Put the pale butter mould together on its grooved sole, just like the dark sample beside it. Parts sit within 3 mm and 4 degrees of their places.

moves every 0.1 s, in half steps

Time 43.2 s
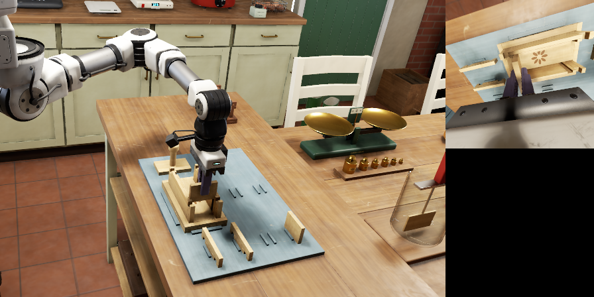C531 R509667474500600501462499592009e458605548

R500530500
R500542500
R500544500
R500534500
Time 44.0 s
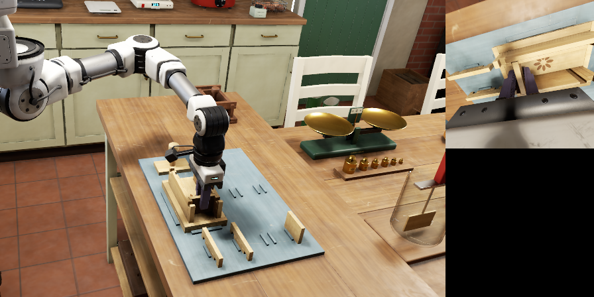C531 R509677474499600501462499592019e459610548

hold
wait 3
R500488500
R500472500500500500510
R500450500e495484503
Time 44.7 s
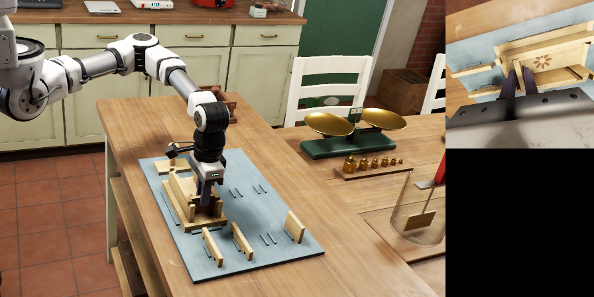C531 R509673474499600501462499592018e459609548

R504436499500496500500
R523446496500482500500
R544464494500466500500
R573484491500444500500
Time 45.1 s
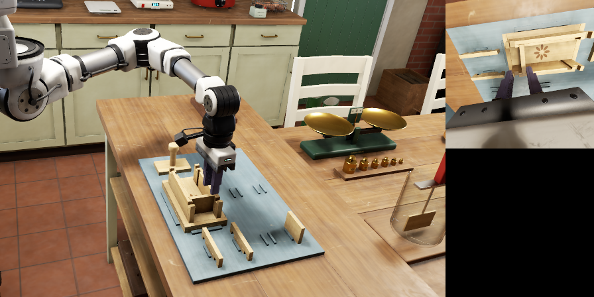C531 R513664474499600501451499587028e460604546

R598494487500426500500
R615500484500414500500
R619502483500408498500
R621502483500406498500
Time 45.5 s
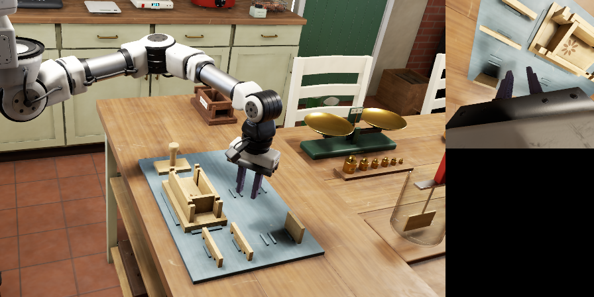C531 R538663470499600501408499538028e471603534

R619502485500408498500
R617508485500410498500
R610518485500414498500
R590532488500430498500
